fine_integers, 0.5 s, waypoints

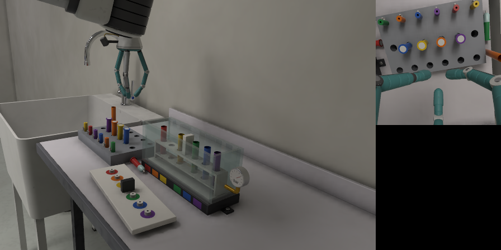R 615 -120 179, 0 -1 -100, 82 57 -1, 27, tips 0 -20 199, 17 10 199, -17 10 200. Base. Camera -109 -895 411, 77 56 -30, 60 -80 5
61466,-12006,17926,14490,27843,-137,2657,0,-1954,19939,1703,990,19948,-1709,1003,19958,0,0,0

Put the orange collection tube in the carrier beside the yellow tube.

65359,807,13186,14489,27858,-17,2664,0,-1960,19936,1717,987,19942,-1722,999,19953,-3,6,-1
